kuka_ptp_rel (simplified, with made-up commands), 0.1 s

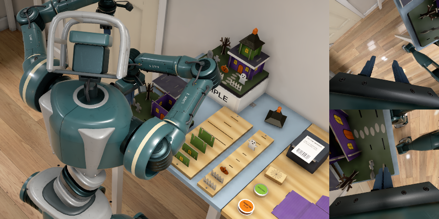R joints 107 -2 -105 99 -74 72 15, 333 88 79, 0 0 -100, -99 15 0, 2. L joints 96 57 -77 94 95 -108 -16, 470 314 198, 0 -1 -100, -82 -57 1, 48. Torso joints 328. Base. Camera -681 -666 1320, 61 36 -71, 58 -81 9

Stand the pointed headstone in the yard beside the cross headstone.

R: PTP_REL {A1 -0.80, A2 -1.03, A3 -0.57, A4 -0.78, A5 -0.64, A6 -0.51, A7 0.34}
R: GRIP(0.2)
L: PTP_REL {A1 -0.01, A2 0.06, A3 0.01, A4 0.03, A5 0.01, A6 0.02, A7 -0.03}
